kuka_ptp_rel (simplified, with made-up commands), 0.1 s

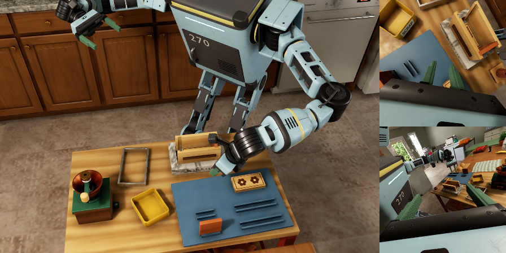R joints 45 70 -5 113 -34 70 -52, 403 -264 350, 4 98 -20, 99 -7 -13, 110. L joints 96 60 -77 90 -74 75 -63, 523 302 125, 0 -47 -88, -100 -1 1, 32. Torso joints 437. Base. Camera 1190 671 1081, -57 -41 -71, -58 82 0

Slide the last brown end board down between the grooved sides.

L: PTP_REL {A1 -0.04, A2 -0.30, A3 0.12, A4 -1.83, A5 -0.46, A6 -1.02, A7 2.44}
